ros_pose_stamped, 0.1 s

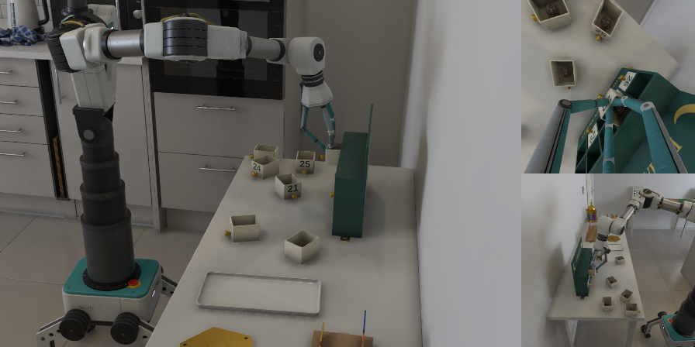R 714 -114 149, 22 8 -97, 97 -7 21, 0, tips 0 -4 197, 3 5 199, -4 5 199. Base. Camera 695 -1852 879, -9 90 -42, 100 10 0
pose: {position: {x: 0.7144, y: -0.1143, z: 0.1491}, orientation: {x: 0.722, y: 0.682, z: 0.107, w: 0.046}}
gripper: {position: 0.0000}
thumb: {thumb_x: 0.0000, thumb_y: -0.0042, thumb_z: 0.1974}
index: {index_x: 0.0025, index_y: 0.0049, index_z: 0.1988}
middle: {middle_x: -0.0038, middle_y: 0.0046, middle_z: 0.1986}
base: {forward: 0.0000, left: 0.0000, turn_left: 0.000}

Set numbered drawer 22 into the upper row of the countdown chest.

pose: {position: {x: 0.7308, y: -0.1156, z: 0.1491}, orientation: {x: 0.723, y: 0.682, z: 0.104, w: 0.043}}
gripper: {position: 0.0795}
thumb: {thumb_x: 0.0000, thumb_y: 0.0358, thumb_z: 0.1752}
index: {index_x: -0.0451, index_y: -0.0264, index_z: 0.1617}
middle: {middle_x: 0.0442, middle_y: -0.0255, middle_z: 0.1624}
base: {forward: 0.0001, left: 0.0000, turn_left: 0.000}
